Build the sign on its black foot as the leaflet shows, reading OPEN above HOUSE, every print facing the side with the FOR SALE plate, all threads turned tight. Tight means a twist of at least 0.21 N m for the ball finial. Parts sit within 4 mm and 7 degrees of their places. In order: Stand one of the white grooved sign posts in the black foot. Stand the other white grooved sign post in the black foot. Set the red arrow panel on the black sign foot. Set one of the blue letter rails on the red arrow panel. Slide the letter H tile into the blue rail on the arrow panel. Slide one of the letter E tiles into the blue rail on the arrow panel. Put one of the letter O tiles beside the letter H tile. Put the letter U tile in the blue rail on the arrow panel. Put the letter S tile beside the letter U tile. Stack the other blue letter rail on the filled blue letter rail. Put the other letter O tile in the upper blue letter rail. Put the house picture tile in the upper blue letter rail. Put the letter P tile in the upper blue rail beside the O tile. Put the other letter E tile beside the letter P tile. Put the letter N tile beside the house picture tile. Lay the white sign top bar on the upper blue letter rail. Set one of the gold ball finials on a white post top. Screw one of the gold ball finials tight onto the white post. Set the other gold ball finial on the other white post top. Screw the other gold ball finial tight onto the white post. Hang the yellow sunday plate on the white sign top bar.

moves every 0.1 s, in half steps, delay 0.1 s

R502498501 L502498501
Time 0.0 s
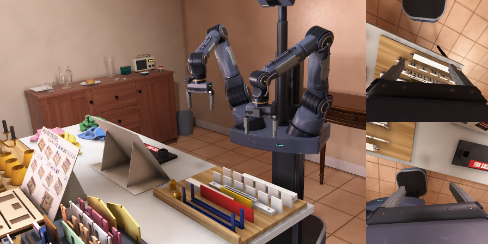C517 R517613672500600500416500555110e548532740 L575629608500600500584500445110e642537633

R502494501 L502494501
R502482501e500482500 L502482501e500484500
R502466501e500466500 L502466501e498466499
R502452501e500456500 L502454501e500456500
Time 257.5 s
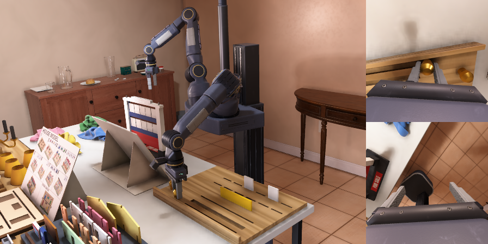C517 R451611812500600500520500598110e516509811 L485669571500600500462500592030e542566605

L481422557500486500500
L473424573500478500500
L472430580500470500500
L471436583503466501500
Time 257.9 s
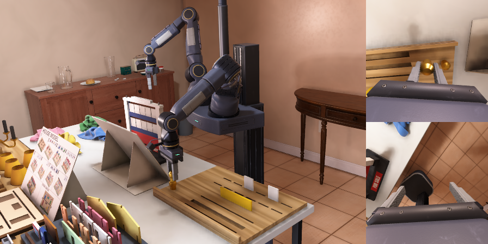C517 R451611812500600500520500598110e516509811 L480654584500600499450501587030e541551611

L471438586503464501500
L471438586500464500500
L471438586500464500500
L470438586502462499500
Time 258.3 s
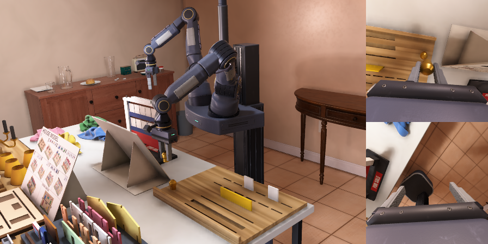C517 R451611812500600500520500598110e516509811 L474640602500600499429500570030e538539619

L470438586502462499500
L473440587500464500500
L474438588500464500500
L479440585500464500500
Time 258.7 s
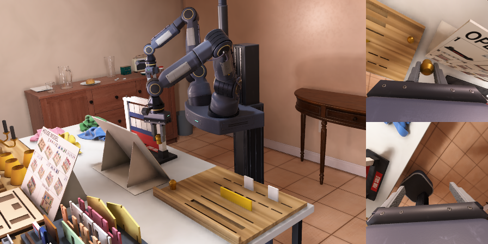C517 R451611812500600500520500598110e516509811 L467627621500600499412500548030e535529628

L480442587500464500500
L482442590502464499500
L486444589503464501500
L489442594501464502500
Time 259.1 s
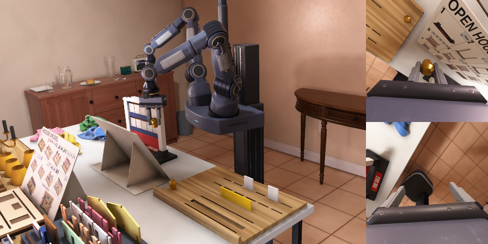C517 R451611813500600500520500598110e516509811 L463615640500600500403500522030e534523636

L496444594500464500500
L500448594500464500500e497482527
L505450594500464500500
L513454596502464499500
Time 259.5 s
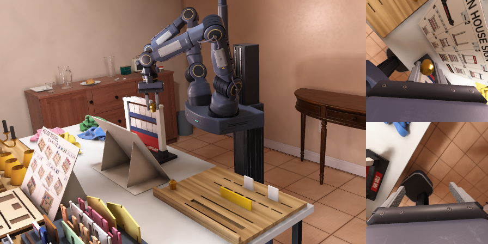C517 R451611813500600500520500598110e516509811 L462603660500600499400500495030e534518643

L518458596502468499500
L517468587502476499500
L516480581500484500500
L512506562500492500500
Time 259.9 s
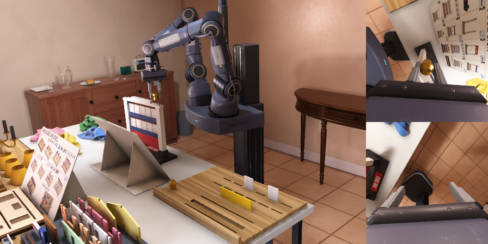C517 R451611813500600500520500598110e516509811 L465595680500600500403500474030e533515649

L509526541
L505532520503498501500
L504524507
L504512500
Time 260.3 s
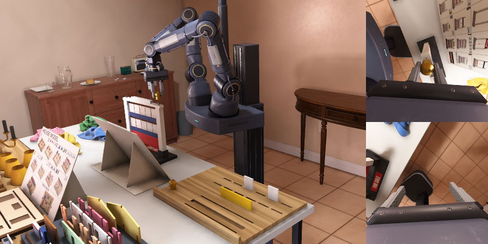C517 R451611813500600500520500598110e516509811 L466600688500600500404500471030e529515649

hold
hold
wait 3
L503500498
hold
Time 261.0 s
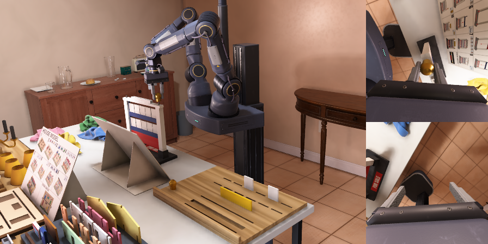C517 R451611813500600500520500598110e516509811 L466601688500600500404500471030e529515649

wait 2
L502500499
L503504498
L503506498
L502508499
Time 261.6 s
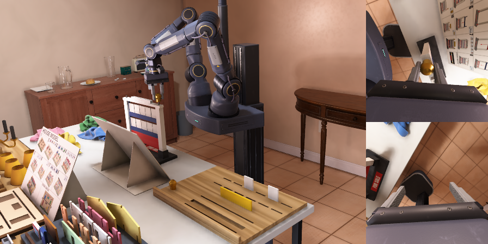C517 R451611813500600500520500598110e516509811 L467602687500600500404500471030e529516649

L503510501
L503510501
L502498499
hold
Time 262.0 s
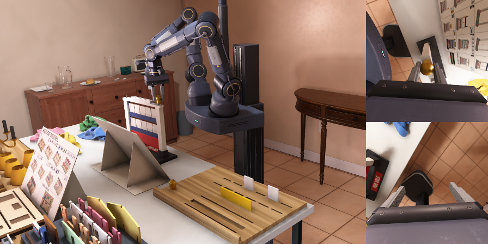C517 R451611813500600500520500598110e516508811 L467603687500600500404500471030e528516649

hold
hold
hold
hold
L504494500
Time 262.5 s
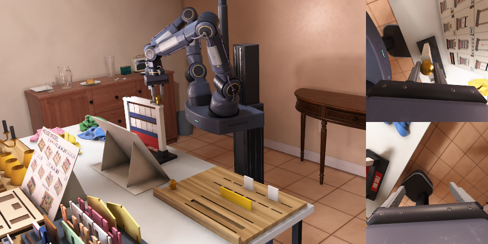C517 R451611813500600500520500598110e516509811 L466603687500600500404500471030e528516649

L504492500
L503494501
hold
hold
hold
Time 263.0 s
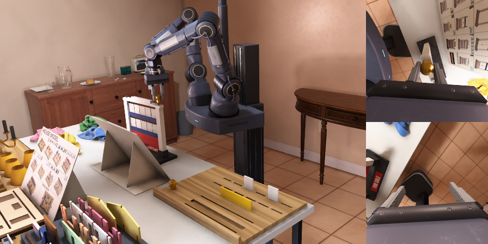C517 R451611813500600500520500598110e516509811 L466602687500600500404500471030e529516649

L503500501
L503502501
L503504501
L503506501
L503508501
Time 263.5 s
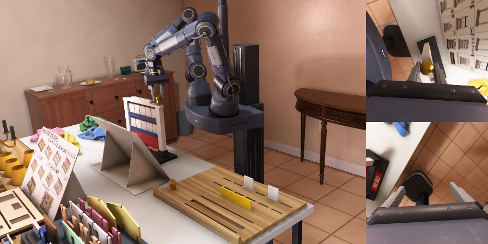C517 R451611813500600500520500598110e516509811 L466603688500600500404500471030e528516649

L503508501
L503506501
L503504501
hold
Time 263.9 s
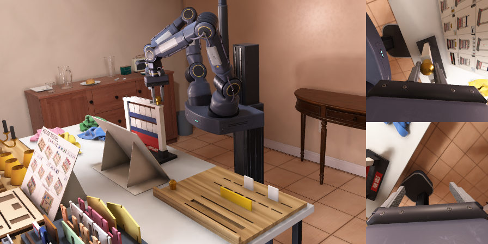C517 R451611813500600500520500598110e516509811 L466605688500600500404500471030e527516649

hold
L502500499500532500500
L502500499500566500500
L503502498500590500500
L504502500500604500500
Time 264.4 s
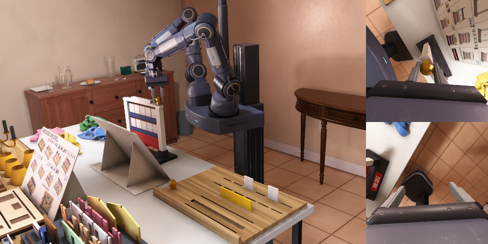C517 R451611813500600500520500598110e516509811 L466605688500600500400500503030e527518647

L503502501500610500500
L502502499500610500500e490522474
L502502499500608500500
L502502499500610500500
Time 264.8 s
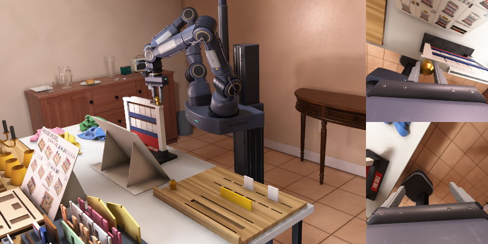C517 R451611813500600500520500598110e516509811 L466605688500600500434500575030e525522642

L503502501501608502500
L503502501501608502500e485528469
L503502501500608500500
L502502499500610500500
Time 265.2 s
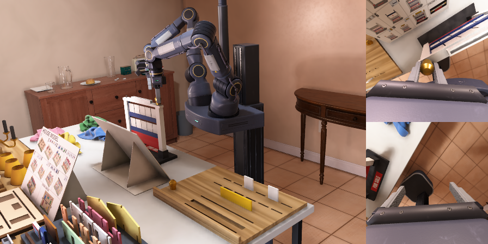C517 R451611813500600500520500598110e516508811 L466605688500600500510500600030e522527636

L502502499500610500500
L503502501500608500500
L503502501500608500500e480540472
L503502501500610500500
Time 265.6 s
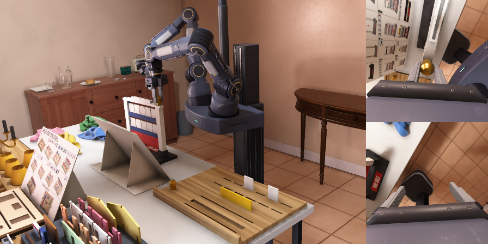C517 R451611813500600500520500598110e516508811 L466605688500600500579500561030e518534631

L503502501500610500500
L503502501500610500500e480542477
L503502501500610500500
L503502501500610500500
